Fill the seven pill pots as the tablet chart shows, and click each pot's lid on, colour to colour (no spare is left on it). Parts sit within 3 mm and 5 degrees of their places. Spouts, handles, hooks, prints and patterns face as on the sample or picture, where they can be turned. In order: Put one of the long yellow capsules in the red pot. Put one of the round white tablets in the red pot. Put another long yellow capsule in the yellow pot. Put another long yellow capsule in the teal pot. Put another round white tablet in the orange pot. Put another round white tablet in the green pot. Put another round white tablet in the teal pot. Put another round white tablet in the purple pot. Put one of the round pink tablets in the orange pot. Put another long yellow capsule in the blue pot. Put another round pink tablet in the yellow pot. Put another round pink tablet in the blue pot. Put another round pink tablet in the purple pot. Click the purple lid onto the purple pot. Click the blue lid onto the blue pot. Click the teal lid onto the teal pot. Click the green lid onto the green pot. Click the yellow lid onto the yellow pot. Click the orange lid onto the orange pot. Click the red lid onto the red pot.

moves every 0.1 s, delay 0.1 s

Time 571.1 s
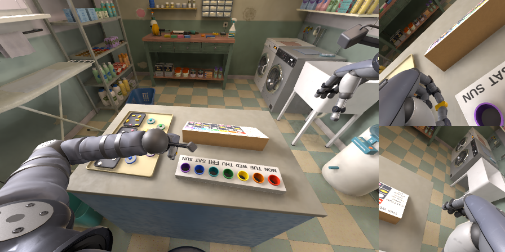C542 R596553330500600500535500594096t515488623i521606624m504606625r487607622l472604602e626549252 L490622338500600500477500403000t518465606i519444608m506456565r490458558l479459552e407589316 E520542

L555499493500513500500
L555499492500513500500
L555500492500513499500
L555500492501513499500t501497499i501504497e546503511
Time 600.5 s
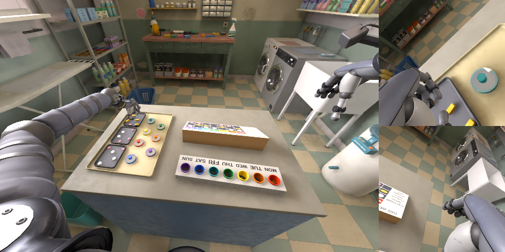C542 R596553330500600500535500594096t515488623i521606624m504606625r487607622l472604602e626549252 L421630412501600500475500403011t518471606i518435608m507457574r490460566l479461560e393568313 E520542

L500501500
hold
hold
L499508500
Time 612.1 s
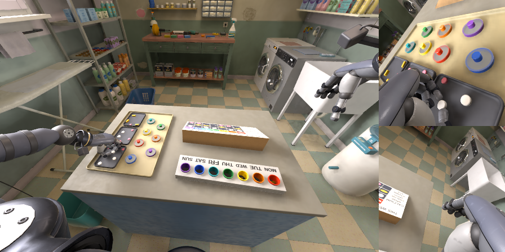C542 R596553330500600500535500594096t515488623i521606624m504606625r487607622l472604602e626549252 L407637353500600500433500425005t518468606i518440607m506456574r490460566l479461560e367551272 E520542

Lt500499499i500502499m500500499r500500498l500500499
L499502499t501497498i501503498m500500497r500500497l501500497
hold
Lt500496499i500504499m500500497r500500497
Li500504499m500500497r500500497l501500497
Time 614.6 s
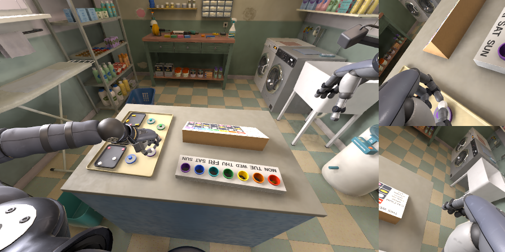C542 R596553330500600500535500594096t515488623i521606624m504606625r487607622l472604602e626549252 L462621344500600500439500421004t518467606i519441608m506455563r490457556l478458550e373557289 E520542

L552499491500497500500e531519544
L552499491500497500500
L553499492500497500500
L553500492500497500500
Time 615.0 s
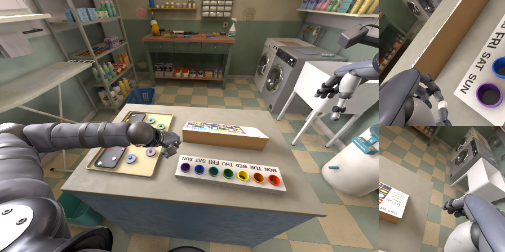C542 R596553330500600500535500594096t515488623i521606624m504606625r487607622l472604602e626549252 L485621340500600500443500418004t518467606i519441608m506455563r490457556l478458550e387566308 E520542

L553500492500497500500
L552500491500497500500e555513532
L552500491500497500500
L553500491501497500500
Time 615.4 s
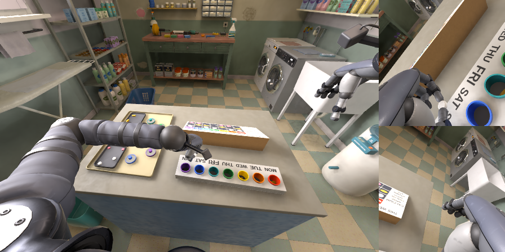C542 R596553330500600500535500594096t515488623i521606624m504606625r487607622l472604602e626549252 L507621336500600500447500415004t518467606i519441608m506455563r490457556l478458550e410574324 E520542

L553500491500497499500
L552500491500497499500
L552499491500497500500e559504507
L552499491e558501503
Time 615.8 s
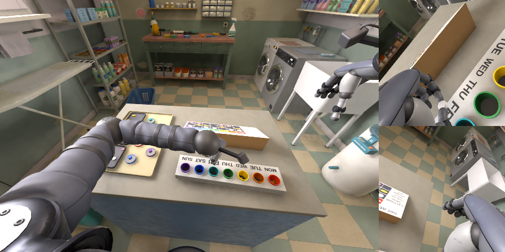C542 R596553330500600500535500594096t515488623i521606624m504606625r487607622l472604602e626549252 L533621332500600500451500413004t518467606i519441608m506455563r490457556l478458550e443579331 E520542

L552500491501498500500e556501499
L551500489501497500500e555503494
L549499483500498499500e553501490
L544500475500498499500e549501487
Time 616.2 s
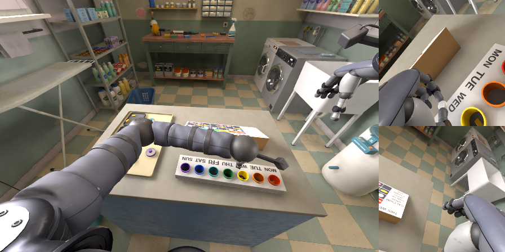C542 R596553330500600500535500594096t515488623i521606624m504606625r487607622l472604602e626549252 L553621327499600500454500411004t518467606i519441608m506455563r490457556l478458550e461580330 E520542

L532505470e540504486
L521511470500498500500e528508487
L510515481
L502516493t500497499i501506497
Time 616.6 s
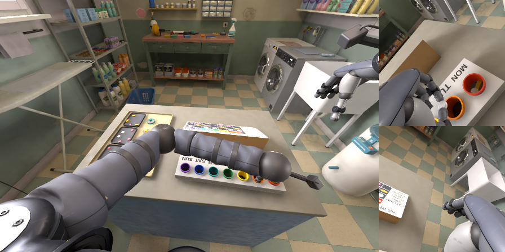C542 R596554330500600500535500594096t515488623i521606624m504606625r487607622l472604602e626549252 L565624315500600500456500410004t518467606i519441608m506455563r490457556l478458550e478581325 E520542

L499511499
hold
hold
L500500500
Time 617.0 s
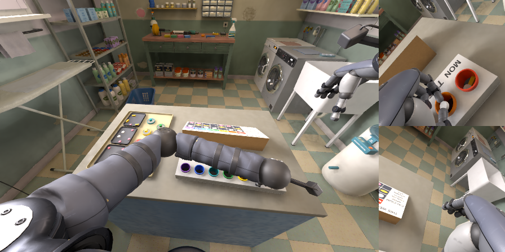C542 R596553330500600500535500594096t515488623i521606624m504606625r487607622l472604602e626549252 L566628315500600500456500410004t518467607i519442608m506455563r490457556l478458550e480584323 E520542

Li500504498
L500499500t500499499i500501499
L500498500t500501500i500499500
L500498500t500503500i500497500
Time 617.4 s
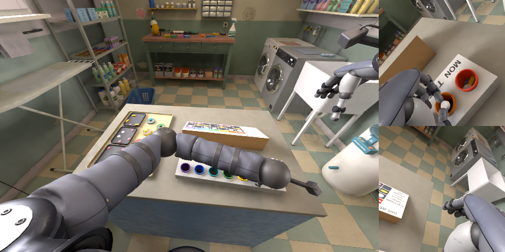C542 R596553330500600500535500594096t515488623i521606624m504606625r487607622l472604602e626549252 L566628315500600500456500410004t518467607i519442607m506455563r490457556l478458550e480584323 E520542

L499496500t500504501i500496500
L494489502t500506500i499492500m500501504r500501502l500501501
L486483504t500504500m500501506r500502506l500502505
L470486507t500502499m500500507r500501504l500502504
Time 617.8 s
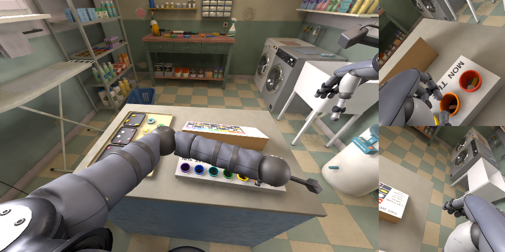C542 R596554330500600500535500594096t515488623i521606624m504606625r487607622l472604602e626549252 L564625315500600500456500410011t518472607i518436607m506456565r490458557l478459551e479583324 E520542

L456493511m500500506r500503504l501501506e459496515
L449498513m500500505r500502504e450497514
L447499514500500500500m500500504l501500504e446498510
L447500514l500500502e443498506
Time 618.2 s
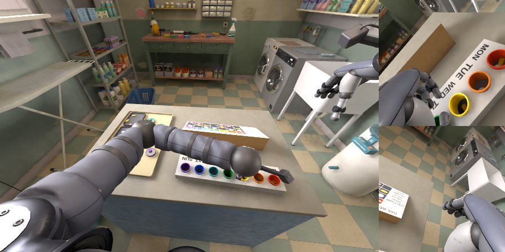C542 R596553330500600500535500594096t515488623i521606624m504606625r487607622l472604602e626549252 L545622320500600500456500410014t518473606i518433607m506456572r490461563l479461557e463581329 E520542

L447500514r500500502e442497502
L447500513l500500501e440496498
L447500513500501500500r500499501e439492493
L447500514r500499501e438489488
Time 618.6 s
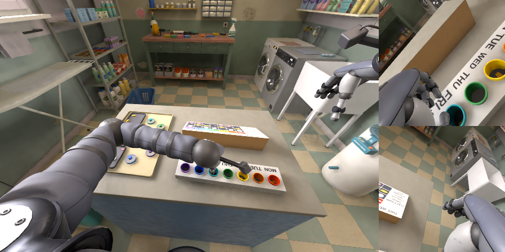C542 R596554330500600500535500594096t515488623i521606624m504606625r487607622l472604602e626549252 L522622326501600500456500410014t518473606i518433607m506456574r490461565l479461559e437580330 E520542

L446500514e438489482
L446500513e438486477
L447500512
L447500511
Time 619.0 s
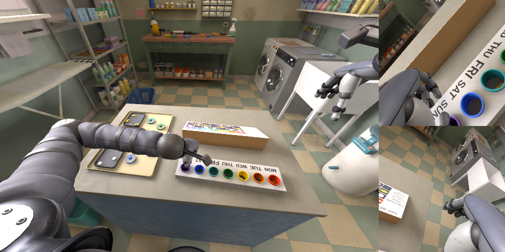C542 R596553330500600500535500594096t515488623i521606624m504606625r487607622l472604602e626549252 L499622332501600500456501410014t518473606i518433607m506456574r490460566l479461560e410575323 E520542

L446500511500501501500
L445500510
L446500509
L446500508
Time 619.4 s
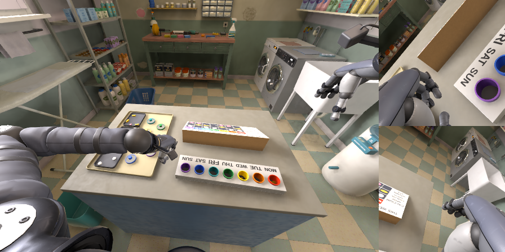C542 R596553330500600500535500594096t515488623i521606624m504606625r487607622l472604602e626549252 L475622337500600500455500411014t518473606i518433607m506456574r490460566l479461560e386567307 E520542

L445500508
L445500507500500500500
L445500506
L445500505
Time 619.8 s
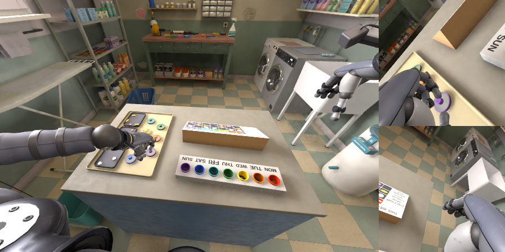C542 R596553330500600500535500594096t515488623i521606624m504606625r487607622l472604602e626549252 L452622340500600500454500411014t518473606i518433607m506456574r490460566l479461560e372555285 E520542

L446500504500501500500e490480458
L446501503e494483463
L446502504e496483468
L449507503e500485480
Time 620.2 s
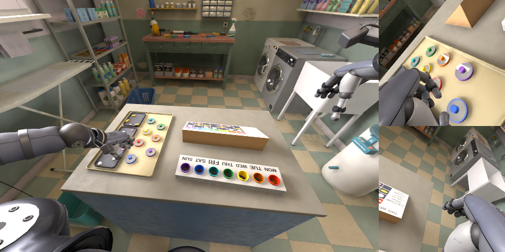C542 R596553330500600500535500594096t515488623i521606624m504606625r487607622l472604602e626549252 L425622343500600500454501411014t518473606i518433607m506456574r490460566l479461560e366544264 E520542

L457514503e500491489
L474521502
L490522501
L499515500
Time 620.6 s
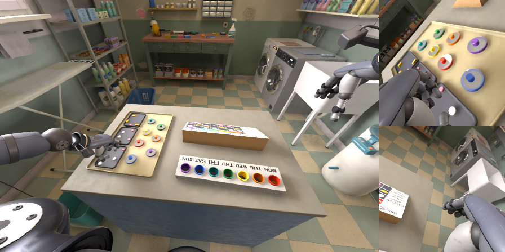C542 R596554330500600500535500594096t515488623i521606624m504606625r487607622l472604602e626549252 L413629344500600500454501411014t518473606i518433607m506456574r490460566l479461560e366542261 E520542

hold
L500500499
hold
L500501500
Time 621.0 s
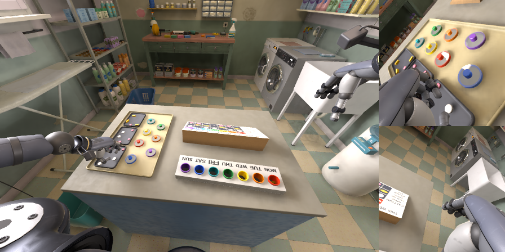C542 R596554330500600500535500594096t515488623i521606624m504606625r487607622l472604602e626549252 L413631343500600500454500411014t518473606i518433607m506456574r490460566l479461560e366543263 E520542

L500508500
L499516500
L499516500
L500512500
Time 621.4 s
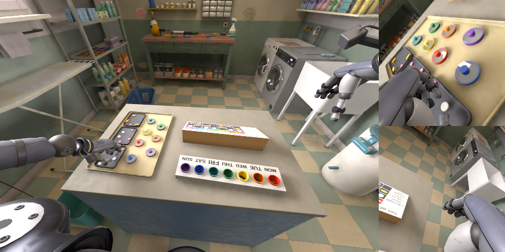C542 R596554330500600500535500594096t515488623i521606624m504606625r487607622l472604602e626549252 L412636343500600500454500411014t518473606i518433607m506456574r490460566l479461560e366544264 E520542

hold
L500503499
hold
Li499499501
Lt501497501i500503501
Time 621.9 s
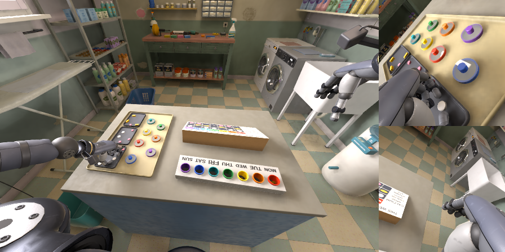C542 R596554330500600500535500594096t515488623i521606624m504606625r487607622l472604602e626549252 L413638344500600501454501411013t517472606i518433607m506456574r490460566l479461560e367545266 E520542

Lt500496501i500504501
hold
Lt500497500i500504501
Li500505500
Lt501498500
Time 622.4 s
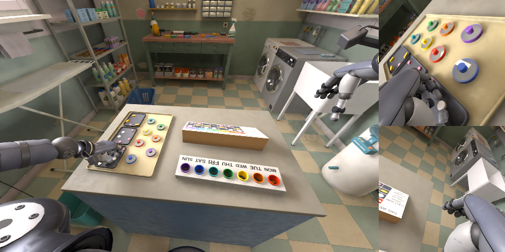C542 R596554330500600500535500594096t515488623i521606624m504606625r487607622l472604602e626549252 L413638344500600501454501411007t517469606i518437607m506456574r490460566l479461560e366545266 E520542

Lt500498500i500505500
Lt500500499i500501499
Lt501498498i501503498m500500497r500500497l500500498
Lt501497498l501500497
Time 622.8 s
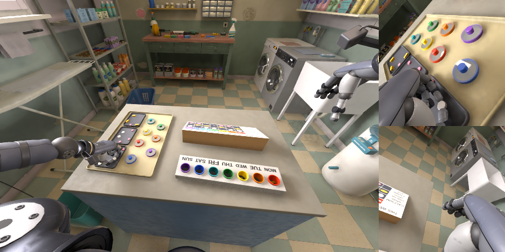C542 R596554330500600500535500594096t515488623i521606624m504606625r487607622l472604602e626549252 L413638344500600501454501411005t517468606i518440607m506456573r490460565l479461559e367545266 E520542

Lt501496499i501504499m500500497r500500497
Lt500497499m500500497r500500497l501499497
Lm500500497r500500497
Li500504499m500500497l500500498
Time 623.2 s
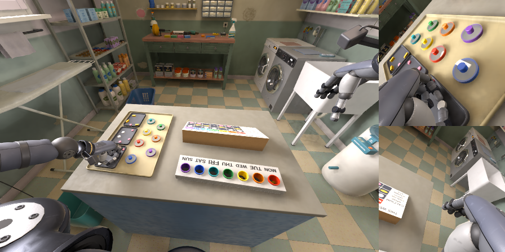C542 R596554330500600500535500594096t515488623i521606624m504606625r487607622l472604602e626549252 L413638344500600501454501411004t518467606i519440607m506456570r490460562l479460556e367545266 E520542

Lm500500497r500500497l500500498
L500501499
L499498499m500500497r500499497l500499498
L499495500
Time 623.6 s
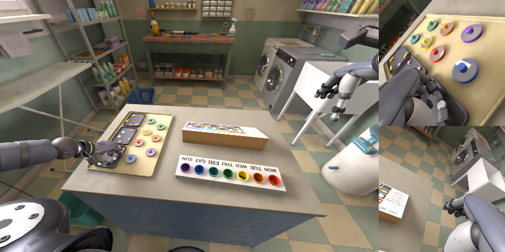C542 R596554330500600500535500594096t515488623i521606624m504606625r487607622l472604602e626549252 L413638344500600501454501411004t518467606i518440607m506456566r491460559l479460554e367545266 E520542

L500491500m500500497l500499498
L501488500m500499498r499499499
L501482499
L503475499
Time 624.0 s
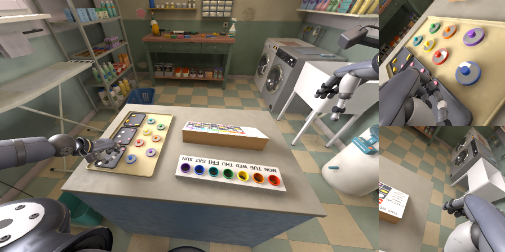C542 R596554330500600500535500594096t515488623i521606624m504606625r487607622l472604602e626549252 L413633343500600500454500411004t518467606i518440607m506455563r490459557l478459552e367544264 E520542

L515472499r500499499
L530474498
L543483496
L550493496499499500500
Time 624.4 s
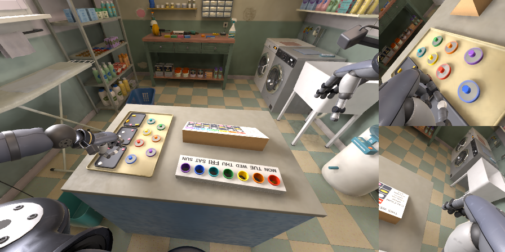C542 R596554330500600500535500594096t515488623i521606624m504606625r487607622l472604602e626549252 L424622342500600500454500411004t518467606i518440607m506455563r490458556l478459551e366543263 E520542

L553499496
L553500496500499500500
L553500495
L553500495500499499500
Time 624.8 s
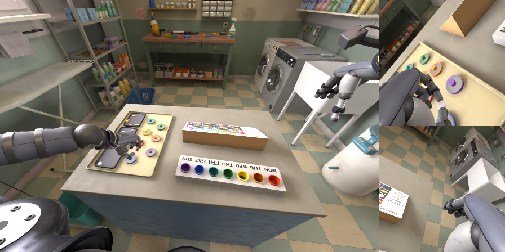C542 R596554330500600500535500594096t515488623i521606624m504606625r487607622l472604602e626549252 L447622340500600500455500411004t518467606i518440607m506455563r490458556l478459551e369552278 E520542

L553500495500498499500
L552500495
L552500495500499500500e531525550
L553500495500499500500e539524551
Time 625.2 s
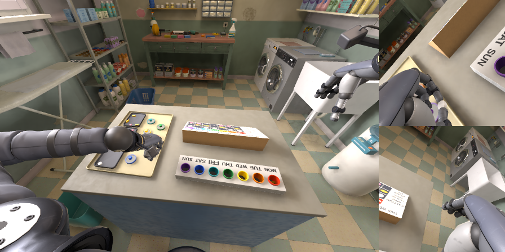C542 R596554330500600500535500594096t515488623i521606624m504606625r487607622l472604602e626549252 L467622338501600500457500410004t518467606i518440607m506455563r490458556l478459551e376560294 E520542

L553499495500498500500e545523549
L553500495e550523544
L553500495500499500500e555519540
L552500495500499500500
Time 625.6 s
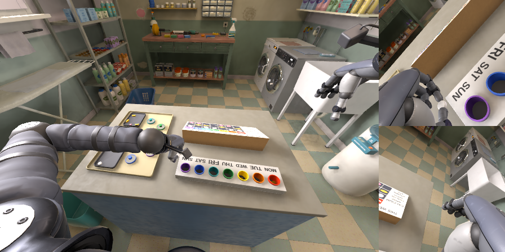C542 R596553330500600500535500594096t515488623i521606624m504606625r487607622l472604602e626549252 L490621336500600500459500409004t518467606i518440607m506455563r490458556l478459551e395570314 E520542

L552500495501499500500
L553500494501499500500
L553500494500499500500
L552499493500499500500e559506514
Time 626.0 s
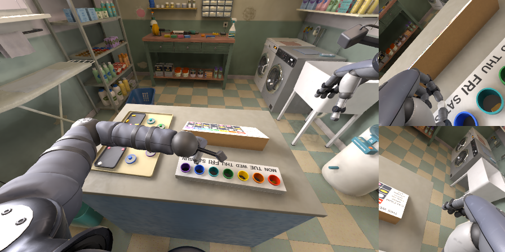C542 R596553330500600500535500594096t515488623i521606624m504606625r487607622l472604602e626549252 L513621333500600500460500408004t518467606i518440607m506455563r490458556l478459551e420577327 E520542

L550499487500499500500e558505509
L546501480e554506504
L535506474500499499500e544508499
L522510473
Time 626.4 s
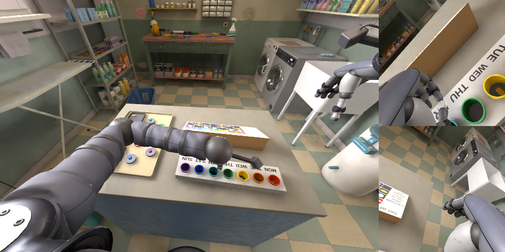C542 R596553330500600500535500594096t515488623i521606624m504606625r487607622l472604602e626549252 L533622327500600500462500408004t518467606i518440607m506455563r490458556l478459551e445580331 E520542

L510515482t499498499i501505498r500499500
L503517493500500500500
L500511499
hold
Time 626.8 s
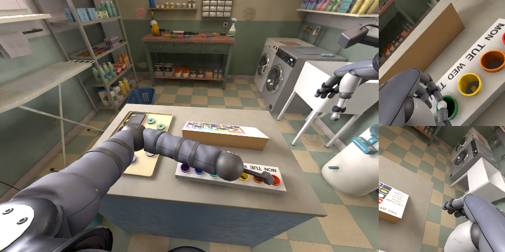C542 R596553330500600500535500594096t515488623i521606624m504606625r487607622l472604602e626549252 L538628320500600500462500407004t517467606i518441608m506455563r490457556l478459551e454585329 E520542

L500500500
hold
Li501503498
L500499500t500499500i500501500
L500498500t500501500i500499500
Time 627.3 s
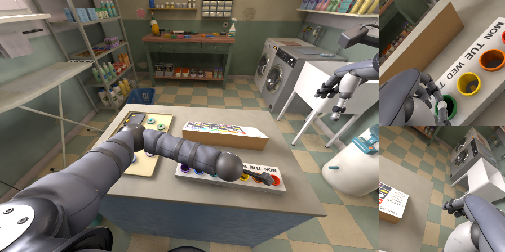C542 R596553330500600500535500594096t515488623i521606624m504606625r487607622l472604602e626549252 L538628321500600500462500407004t517467606i518441608m506455563r490457556l478459551e454585329 E520542

L500498500t500503500i499498500
L499497500t500504501i500497500
L494489503t500505501i500496500
L486483507500499500500t500504500i500495500m500501505r500501502l500501501
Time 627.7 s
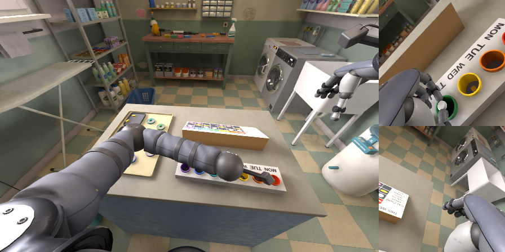C542 R596553330500600500535500594096t515488623i521606624m504606625r487607622l472604602e626549252 L538627321500600500462500407008t517470606i518439608m506455563r490457556l478459551e453585329 E520542

L472486514500498500500i499496500m500501506r500502506l500502505
L459492520500497500500m500500506r500501504l500501504e455490502
L452497523500495500500m500500506r500501503l500501503e448490498
L450499525500494500500m500500505r500500502l500500502e446492493
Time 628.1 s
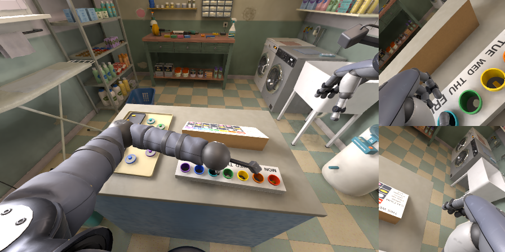C542 R596553330500600500535500594096t515488623i521606624m504606625r487607622l472604602e626549252 L526622326500600500465500406014t517473606i517434608m506456568r490459561l478460555e441581331 E520542

L450501525500493500500m500501504e447491489
L450501524500492500500r500500502l501500502e449490486
L450500525500491500500m500500501r500500502e452489483
L450500525500491501500r500500502l501500502e455489481
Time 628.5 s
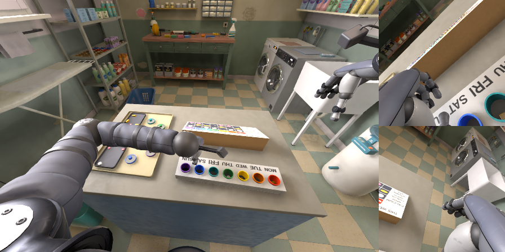C542 R596554330500600500535500594096t515488623i521606624m504606625r487607622l472604602e626549252 L505622337501600500475500403013t517473606i517433608m506457574r490459563l478460557e418577326 E520542

L450499525500490501500r500500502e458487479
L451500524500490500500e461487477
L451500525500490500500r500501501l500500501e464487476
L450500525500490500500r500501501e468487475
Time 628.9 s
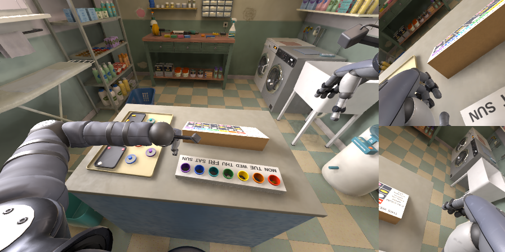C542 R596553330500600500535500594096t515488623i521606624m504606625r487607622l472604602e626549252 L483622348500600500489500401014t517473606i517433608m506456574r490459565l479460559e399572317 E520542

L450500525500489500500e470487475
L450500524500489500500e476487477
L451500524500490500500
L451499525500490500500
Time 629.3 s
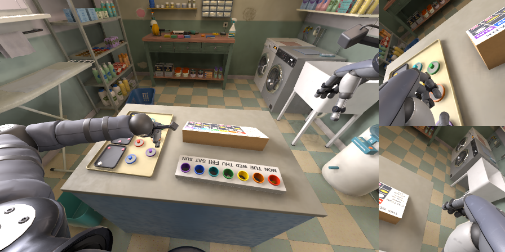C542 R596553330500600500535500594096t515488623i521606624m504606625r487607622l472604602e626549252 L459622360500600500507500400014t517473606i517433608m506456574r490460566l479461560e384565304 E520542

L450500525500490501500
L450500525501490501500
L450500525501490500500
L450500525500491500500
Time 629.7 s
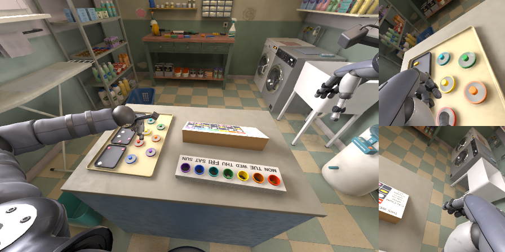C542 R596553330500600500535500594096t515488623i521606624m504606625r487607622l472604602e626549252 L440622370500600500520500402014t517473606i517433608m506456574r490460566l479461560e379562299 E520542

L451500524500492500500
L452501524500492500500
L455507523500492500500
L461514519501493500500
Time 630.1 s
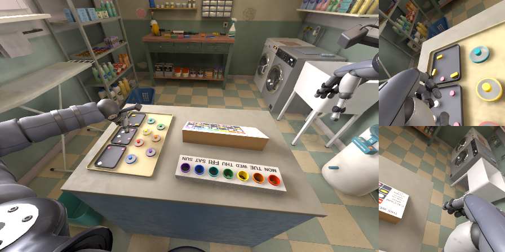C542 R596553330500600500535500594096t515488623i521606624m504606625r487607622l472604602e626549252 L419622381501600500532499405014t517473606i517433608m506456574r490460566l479461560e377560295 E520542

L476520511501495501500
L491522504
L499515501
hold
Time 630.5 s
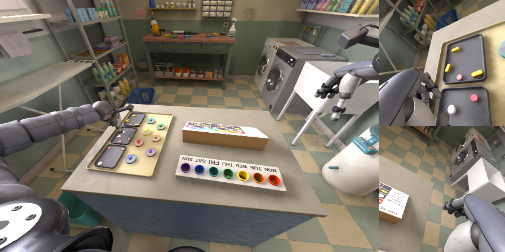C542 R596553330500600500535500594096t515488623i521606624m504606625r487607622l472604602e626549252 L407631387500600500539500408014t517473606i517433608m506456574r490460566l479461560e378562296 E520542

hold
hold
hold
L500508500
L500516499
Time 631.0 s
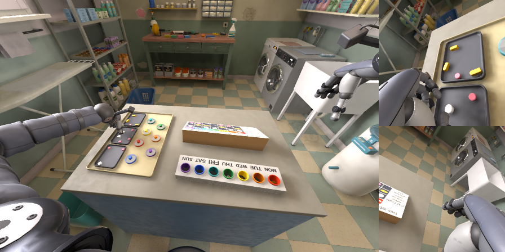C542 R596553330500600500535500594096t515488623i521606624m504606625r487607622l472604602e626549252 L408631387500600500539500408014t517473606i517433608m506456574r490460566l479461560e378562296 E520542

L500517499
L500512500
L500506500
hold
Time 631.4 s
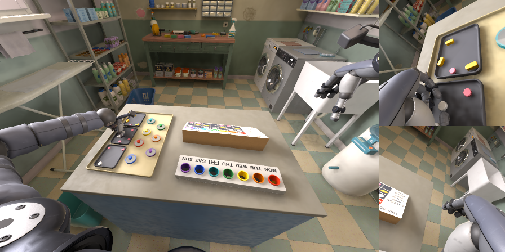C542 R596553330500600500535500594096t515488623i521606624m504606625r487607622l472604602e626549252 L407637387500600500539500408013t517473606i517434608m506456574r490460566l479461560e378564297 E520542

hold
hold
Lt500495500i500504500
hold
Li500505500
